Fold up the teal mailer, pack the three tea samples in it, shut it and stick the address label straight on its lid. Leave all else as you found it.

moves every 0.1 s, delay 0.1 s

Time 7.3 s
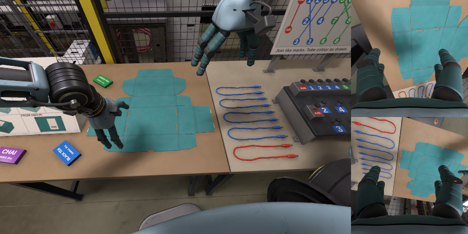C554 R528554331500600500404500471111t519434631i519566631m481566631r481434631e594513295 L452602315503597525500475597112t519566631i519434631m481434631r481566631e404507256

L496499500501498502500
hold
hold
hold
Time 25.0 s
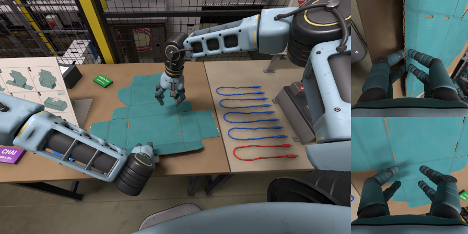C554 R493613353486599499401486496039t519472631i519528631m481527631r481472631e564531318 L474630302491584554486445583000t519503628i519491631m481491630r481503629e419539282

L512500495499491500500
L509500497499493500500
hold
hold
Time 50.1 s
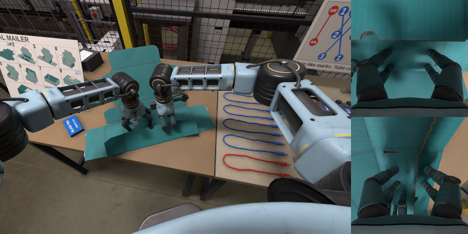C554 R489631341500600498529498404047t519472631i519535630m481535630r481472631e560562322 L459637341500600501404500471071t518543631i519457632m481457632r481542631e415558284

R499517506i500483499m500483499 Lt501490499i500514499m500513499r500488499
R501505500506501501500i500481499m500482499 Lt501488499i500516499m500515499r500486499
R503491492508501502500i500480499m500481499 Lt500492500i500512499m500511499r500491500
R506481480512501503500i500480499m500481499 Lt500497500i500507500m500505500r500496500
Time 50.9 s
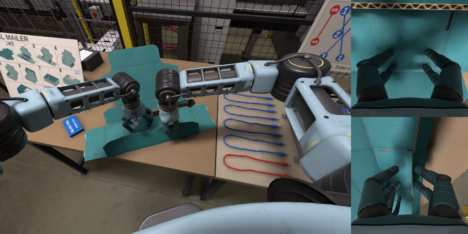C554 R493621329496599513529514405028t519472631i519516630m481516630r481472631e569558321 L460637340500600500404500471061t519538631i519462631m481464631r481537631e415557283

Ri500504500m500510501 Lt500503500i500498500m500496500r500503500
R501499496i500509501m500511501
Ri500510501m500509501 Li500497500m500495500r500504500
Ri500510501
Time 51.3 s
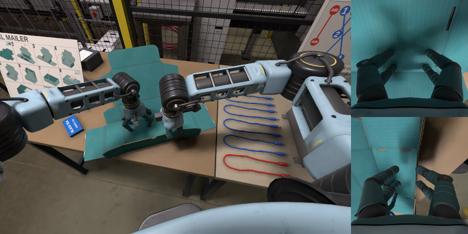C554 R495618324494598517528518406033t519472631i519521630m481524631r481472631e574556320 L460637340500600500404500471061t519539630i519462630m481464630r481537630e415557283

Ri500508501m500503500 Lm500495501r500504501
Ri500506501 Lt500503501
R499502502i500504500 Li500496501
R499502503i500499500
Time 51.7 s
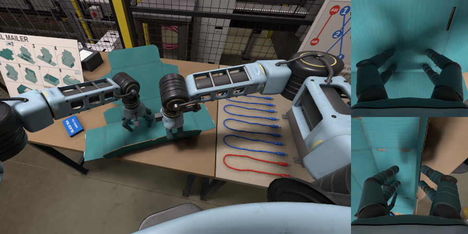C554 R495618324494598517529518406042t519472631i519530632m481528631r481472631e574556320 L460637340500600500404500471061t519539630i519462630m481464630r481537630e415557283

hold
hold
Ri500498500
hold
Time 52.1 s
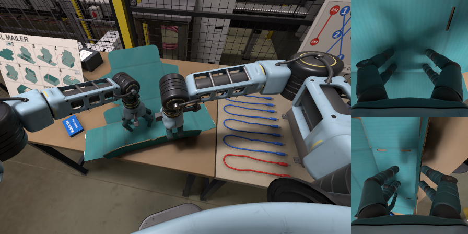C554 R495619324494598517529518406041t519472631i519529631m481529631r481472631e574556320 L460637340500600500404500471061t519539631i519462630m481464630r481537631e416557283

Ri500498500
R501501502499503499500t500513500i500499500r500513500
R504499503497509499500
R508497504495514499500t500512499r500512499e505496499
R511496505494519500500t500501498i500490498m500490498r500505497
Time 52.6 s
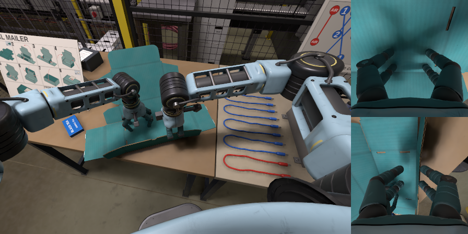C554 R497618325496599515523516404029t519483632i519529631m481528631r481481632e574556320 L460637340500600500404500471061t519539631i519462630m481464630r481537631e416557283

R512495506493521500500t500504497i500483496m500484497r500509496
R513494506492522500500t500504498i500483496m500484497r500508497
R513495506492522499500t500501501i500497501m500495501r500500502
R513496506492522499500t500499502i500500502m500500502
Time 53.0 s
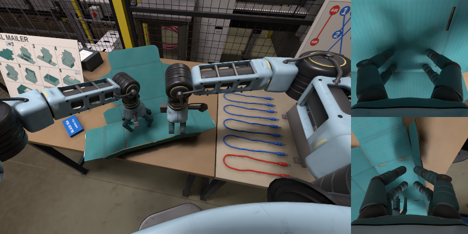C554 R501616326499600507498507400010t519487629i519514628m481514629r481490628e577555319 L460637340500600500404500471061t519539631i519462630m481464630r481537631e416557283

R512497506492522500500i500501502m500500502
R513498507492521503500t500506498i500490497m500490497r500511496
R512499507492521505500t500518492i500474487m500474487r500527486
R513501508492521506500t500503499i500496499m500495499r500505498
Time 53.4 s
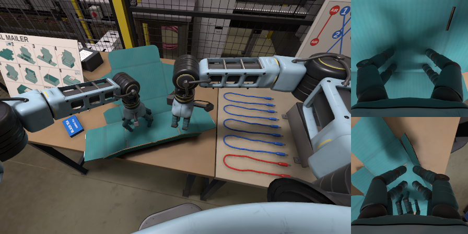C554 R506615328498600498472497404005t519489630i519511629m481511629r481492629e581556317 L460637340500600500404500471061t519539631i519462630m481464630r481537631e416557283

R513502508492521506500t500493503i500507504m500507503r500491503
R513503509493520507500i500509504r500490503
R512502508493520507500
R512503508493521507500i500503501
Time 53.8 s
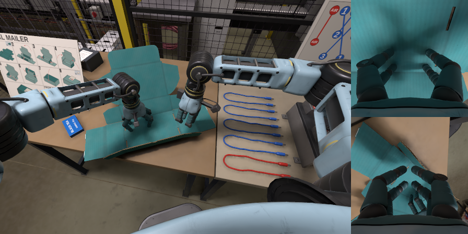C554 R511615330488599491450486415009t519487631i519512630m481513630r481488630e588557314 L460637340500600500404500471061t519539631i519462630m481464630r481537631e415557283

R512503508492521507500
R513503508492521507500
R513503508492520507500
R512502508492521507500
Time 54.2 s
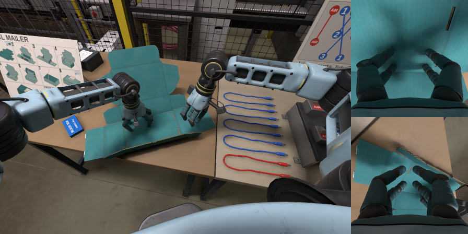C554 R515616332477596486432474432012t519486631i519514631m481514631r481486631e595558309 L460637340500600500404500471061t519539631i519462630m481464630r481537631e415557283

R512502508493521507500
R513503508493521507500
R514504507492520507500
R515506507492520507500
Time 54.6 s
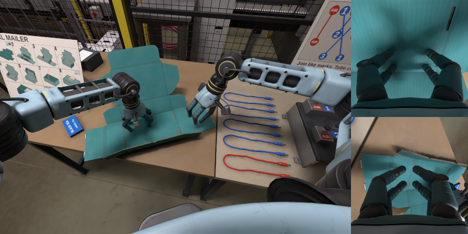C554 R519617334465592485420462454012t519486631i519514631m481514631r481486631e602558303 L460637340500600500404500471061t519539631i519462630m481464630r481537631e415557283

R516509506493517509500
R518515502495511514500
R521521499497505518500
R525528496499501521500
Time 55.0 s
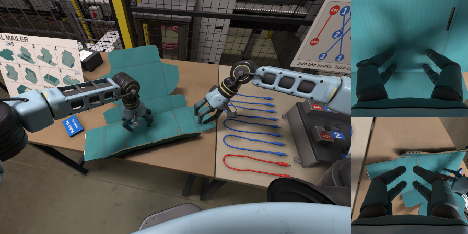C554 R525620336450585485419448472012t519486631i519514631m481514631r481486631e608558297 L460637340500600500404500471061t519539631i519462630m481464630r481537631e415557283

R522528492500499518500
R512523486501499513500
R503514486
R499507491500500503500
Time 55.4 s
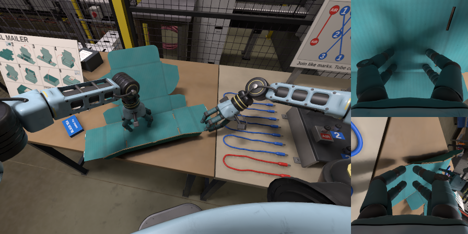C554 R532628332434574485431433472012t519486631i519514631m481514631r481486631e613559288 L459637340500600500404500471061t519539631i519462631m481464630r481538631e415557283

R490504495
R476504495
R469505500
R473504511
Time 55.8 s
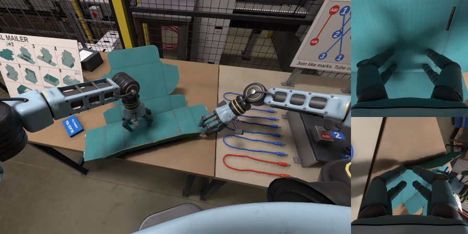C554 R528630329433573485433432472006t519486631i519509629m481514631r481486631e613559288 L459637340500600500404500471061t519539631i519462631m481464630r481538631e415558283

R477503522i500510504e484508522
R478503528499501499500i500516507
R475503528499502499500i500520508
R468505525i500522509
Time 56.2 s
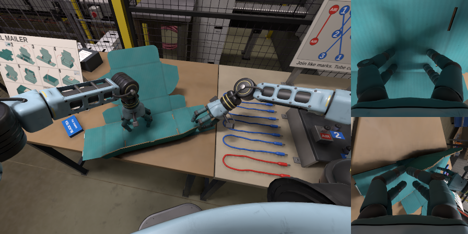C554 R521629337433572484433431472000t519486631i519502625m481514631r481486631e608562294 L459637340500600500404500471061t519541631i519464630m481465631r481539631e414557283

R463507515498499498500i500523509
R464506505495496497500i500518505
R467504495494494497500
R465504489i500505501
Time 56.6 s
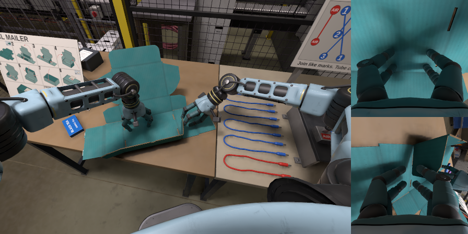C554 R511631340435573479432431474021t519486631i519523634m481514631r481486631e600566303 L460637340500600500404500472062t518541631i519463630m481463631r481539631e415557283

R463502485i500501500
R465502483i500498500
R472501483500500500500i500496499
R482502483500499500500i500494499
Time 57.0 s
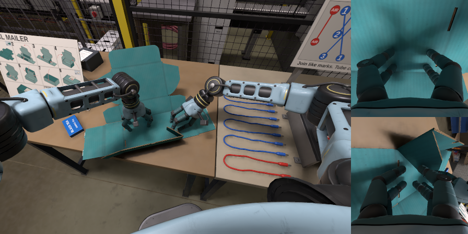C554 R499632335436573475432432473021t519486631i519523634m481514631r481486631e594568308 L459637340500600500404500472062t518541631i519463630m481464631r481539631e415557283

R490502487i500494499
Ri500494499
R502501501i500495499
R510501511500501500500i500495498
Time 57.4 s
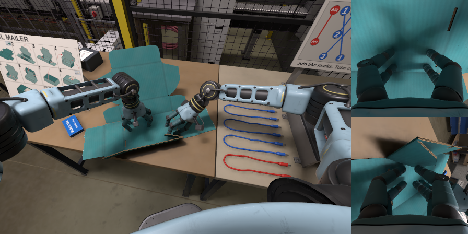C554 R496632331436573475432432473015t519486631i519517632m481514631r481486631e593568308 L459637340500600500404500472062t518541631i519463630m481464631r481539631e415557283

R520500518
R530500520i500497499
R537500519
R542500518i500501500
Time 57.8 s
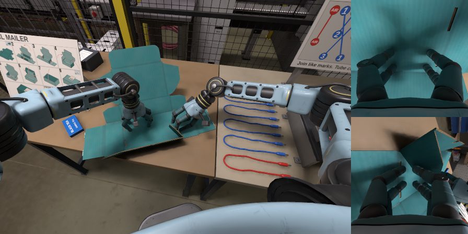C554 R503632336436573476432431473010t519486631i519513631m481514631r481486631e595568307 L459637340500600500404500472062t518541631i519463630m481464631r481539631e415557283

R536500515
R522500509
hold
hold
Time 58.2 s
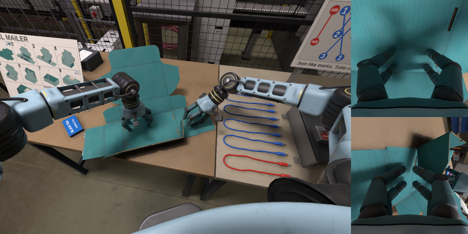C554 R514632341436573476432431473012t519486631i519514631m481514631r481486631e599566303 L459637340500600500404500472062t518541631i519463630m481464631r481539631e415557283

hold
hold
R508499504500506500500
R518497507500512500500
R526495512500518500500
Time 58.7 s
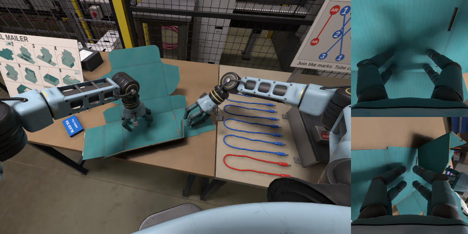C554 R515632341436573477432431474012t519486631i519514631m481514631r481486631e600566303 L459637340500600500404500472062t518541631i519463630m481464631r481539631e415557283

R526494517499521500500
R515496528493520499500
R502498539487518498500
R492500547484516497500
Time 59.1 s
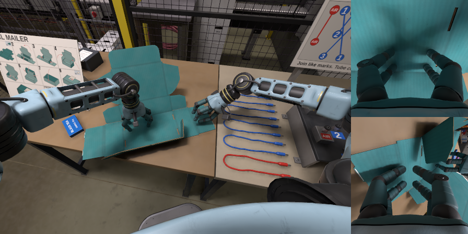C554 R524630347432573491428431492012t519486631i519514631m481514631r481486631e606563298 L459637340500600500404500472062t518541631i519463630m481464631r481539631e415557283

R489500550483516497500
R489500550482516497500
R488501548483516497500
R485506539487512497500
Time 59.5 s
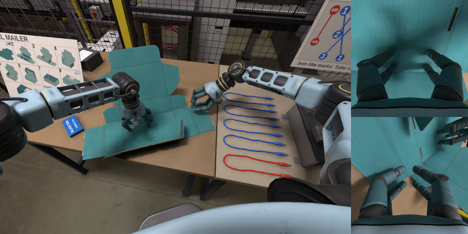C554 R521630363432572488427435520012t519486631i519514631m481514631r481486631e595566307 L459637340500600500404500472062t518541631i519463630m481464631r481539631e415557283

R484510527492508498500
R488509515496504498500
R491506506
R483504497500501499500
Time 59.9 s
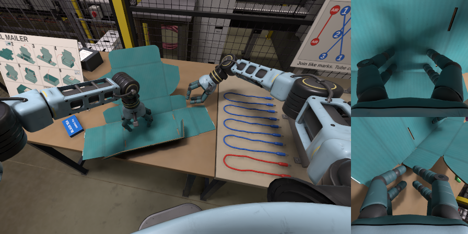C554 R517632374432572486429440536012t519486631i519514631m481514631r481486631e581569314 L460637340500600500404500472062t519541631i519463630m481464631r481539631e415557283

R473503491
R475500485
R485495481501500500500e515492496
R497491471505496501500
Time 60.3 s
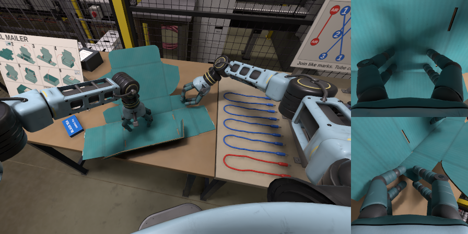C554 R510633371433573487428441537012t519486631i519514631m481514631r481486631e580569315 L460637340500600500404500472062t518541631i519463630m481464631r481539631e415557283

R503489460508491502500
R499492453
R491495454503495501500
R481501467
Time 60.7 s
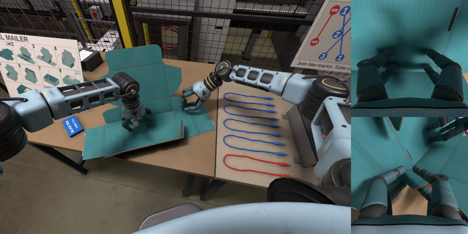C554 R509629359433573488427437528012t519486631i519514631m481514631r481486631e592566310 L459637340500600500404500472062t518541631i519463630m481464631r481539631e415557283

R474505481
R466505492m500500501
R460503497
R457503503m500505503
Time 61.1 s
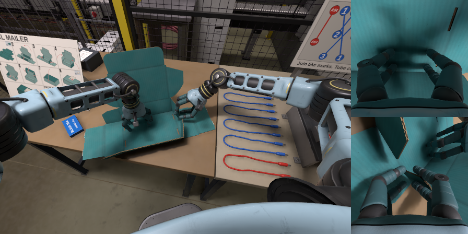C554 R502630350433573488427437526013t519486631i519515631m481509629r481486631e593565309 L459637340500600500404500472062t519541631i519463630m481464631r481539631e415557283

R458504509499500500500i500496499m500512505
R464506515495504499500i500491498m500519509
R469509517491506498500i500484496m500526510r500501500
R478510514492505498500i500478495m500532513
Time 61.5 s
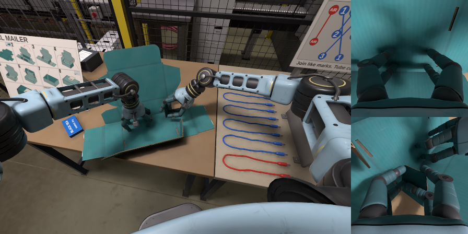C554 R490629353432573489428437529028t519485631i519530634m481494622r481484631e583567314 L459637340500600500404500471062t519542631i519464630m481465631r481541631e414558283

R491504508i500492498m500523506
R509499500503496501500i500499500m500514502
R523496495508492502500i500503501m500506500
R534496496508492501500m500500499
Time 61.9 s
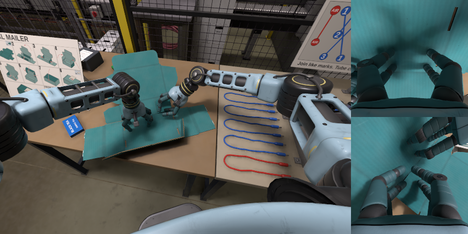C554 R486631355433573487428440535009t519485631i519511630m481526635r481486631e578568316 L460637340500600500404500471062t519541631i519463630m481463630r481539631e416557283

R541497499m500495499
R545498504501498500500m500493499
R544499507m500491498
R531500506m500490498
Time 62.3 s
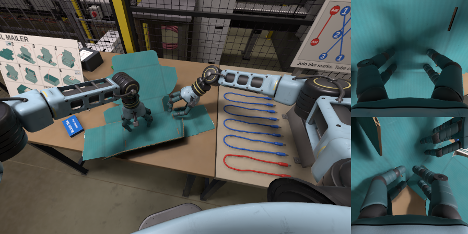C554 R499630355433573488427437526012t519485631i519513631m481525634r481486631e588567311 L459637340500600500404500471062t519541631i519463630m481464630r481540631e416557283

Rm500492498
hold
R500501501
hold
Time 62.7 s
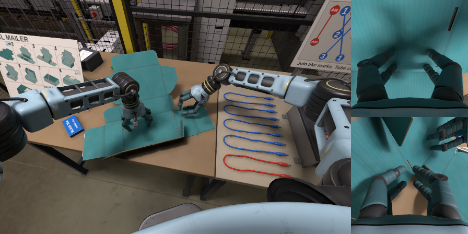C554 R507630356433573487427437526012t519485631i519514631m481515632r481486631e592566309 L459637340500600500404500471062t519541631i519463630m481464631r481540631e415557283

hold
hold
L500499499t500501500m500494500r500502500
R499499500501499499500t500494500i500507500m500505500r500494500 L498486499500500499500t500502500i500493500m500493500r500503500
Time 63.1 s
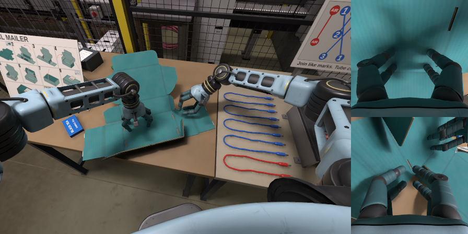C554 R507630356433573487427437526012t519485631i519514631m481515631r481486631e592566309 L459637340500600500404500471062t519541631i519463630m481464631r481540631e415557283

R501492496504494497500t500483500i500518500m500517500r500482500 L489481496501501495500t500503500i500492500m500492500r500505500
R504482489509488495500t500483500i500518500m500518500r500482500 L478480490503501491500t500493500i500507500m500508500r500493500
R506476484512484493500t500488500 L467484485504501487500t500487500i500513500m500513500r500488500
R505475483512482493500 L461486484505501484500r500488500
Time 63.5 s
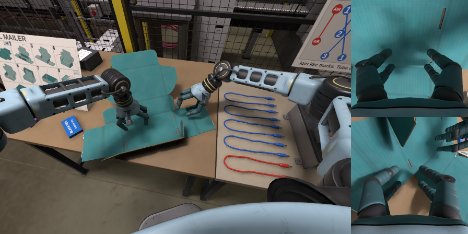C554 R508626353437576486423438516042t519470631i519529632m481529632r481471631e594564307 L455632337506600502404507472063t519540631i519460631m481461631r481540631e409554278

R504476485512482492500 L458487485505501483500t500488500i500512500m500512500r500488500
R502477486512482492500 L458488485504501482500t500488500i500512500m500512500r500488500
R497478487511484491500 L462491486505500483500t500488500i500512500m500511500r500488500
R490481487510486489500 L466495487505499483500t500488500i500512500m500511500r500488500
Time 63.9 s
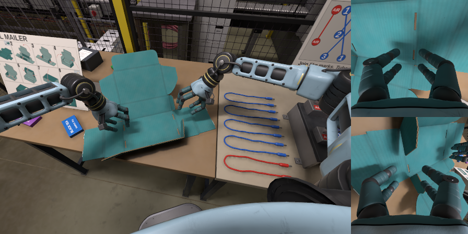C554 R510618349447584486417446489049t519467631i519533631m481533631r481467631e597559307 L442627332526596508408528474032t519524631i519476631m481476631r481525631e392555265

R480485488509490484500 L471498488506498483500t500497499i500505499m500505499r500495499
R471488490507495480500 L473501490506496483500t500487495i500520492m500520492r500480492
R462491491506498478500e451482528 L475503490506496483500t500497499i500505499m500505499r500495499
R457493491506500478500 L476504491506495484500t500487495i500519492m500519492r500480492
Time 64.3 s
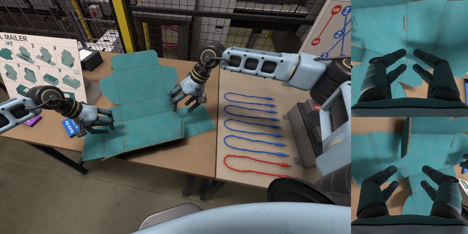C554 R504613345466593490410464475049t519467631i519533631m481533631r481467631e591555311 L432626329545588516416548474006t519512629i519490628m481490628r481511628e383558251

R455500491506500479500 L477504491506495484500t500504503i500494504m500494504r500505504
R455508490506500480500 L478503492506495484500t500495499i500508497m500508497r500492497
R458523490505500483500 L480503498502493487500t500506503i500491504m500492503r500507503
R464536491505500486500 L483503506498491489500t500504502m500494503
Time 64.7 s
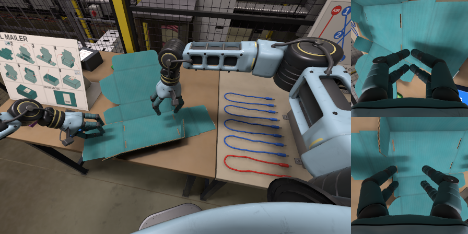C554 R489614342490599496404490473049t519467631i519533631m481533631r481467631e569550320 L425627326560576525429565473000t519509629i519494628m481493628r481507628e379562241

R476550494 L487502514493490492500m500493503r500507503
R488556496 L490502519490489494500
R497549498501500500500 L492502522488488496500
R500537498 L492502523487488496500
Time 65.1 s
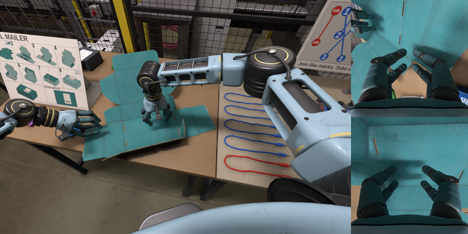C554 R481631340501600499404501473049t519467631i519533631m481533631r481467631e553555321 L420628331564572526440569459011t519514631i519486631m481487631r481513631e381564243

R501525499 L491502523487488496500
R501518499 L491502523487488496500
R502515499 L491503525488487496500
Ri500502500 L493506526488488496500
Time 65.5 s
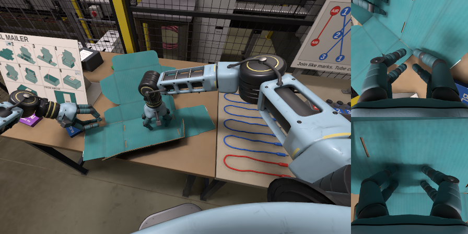C554 R480637341500600500404500473048t519467631i519532631m481532631r481467631e550560321 L416629340565572524450564441012t519514631i519486631m481486631r481514631e385566253

L497509523491491497500
Ri500503501 L503511517
Rm500502501 L504509510498497500500
L505505506
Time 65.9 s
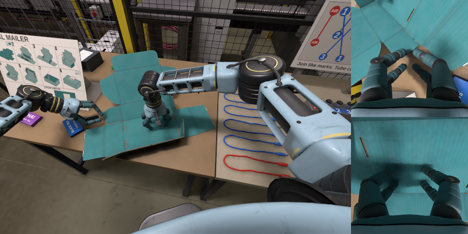C554 R480637341500600500404500473048t519467631i519531630m481532630r481467631e550560321 L415632347565572523459559431012t519514631i519486631m481486631r481514631e392568263

Ri500504501 L516502505
Ri500504502r500501501 L528502505
Rm500503502 L529499499
Ri500505502 L521494490501501500500
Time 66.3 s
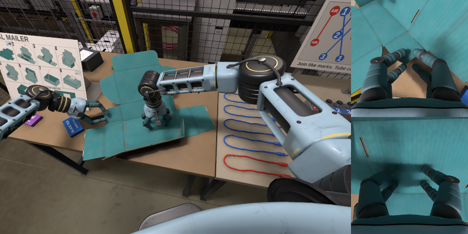C554 R480637341500600500404500473048t519467631i519531630m481532630r481467631e550560321 L421633349565572523459559430012t519514631i519486631m481486631r481514631e394569264

L516490475504505501500e476487475
Rm500503501 L517488463508509503500
L524491458507509502500
Ri500506502 L531494463
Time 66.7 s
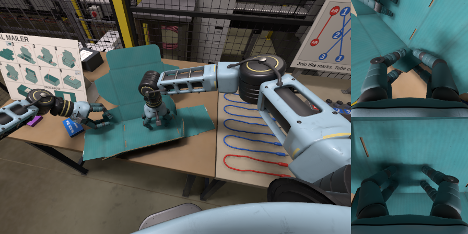C554 R480637342500600500404500473048t519467631i519532631m481532631r481467631e550560322 L427630340564573524454562436012t519514631i519486631m481486631r481514631e387565257

Rm500504501 L533500479
L532505495
Rt500501501 L533505509
Ri500507502 L536503517m500498501
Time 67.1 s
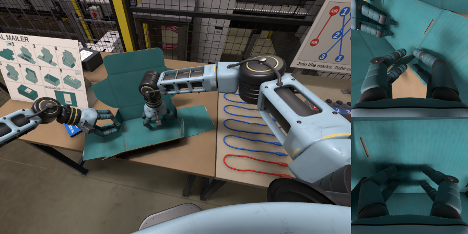C554 R480637342500600500404500473048t519467631i519532631m481532631r481467631e550560322 L438630333565572524452563439012t519514631i519486631m481490630r481514631e383564251

L536502525m500493503
Ri500508501 L532503531499500500500m500487506
Rm500505500 L525506532495496499500i500509498m500481508
Ri500509501m500506501 L521509530491494498500i500516496m500475510
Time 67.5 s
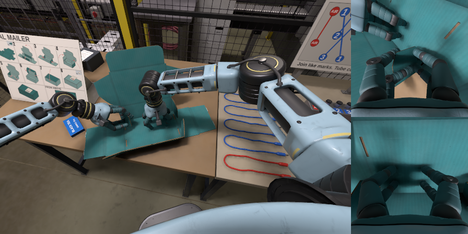C554 R481637342500600500403500474049t519465632i519530631m481531631r481466632e551560322 L448629341565572525454563438026t519514631i519472634m481503623r481515632e388565259

Ri500510501m500507501 L516510522492495498500i500520495m500469512
Rt499505500i500511502m500507501r500504500 L510510512i500523493m500464513
Rt499505499i500497500m500496500r500508499 L501508499502506500500i500526492m500460514
R500515500t499511498i500485497m500485497r500517496 L491506489507512501500i500528491m500455514r500497500
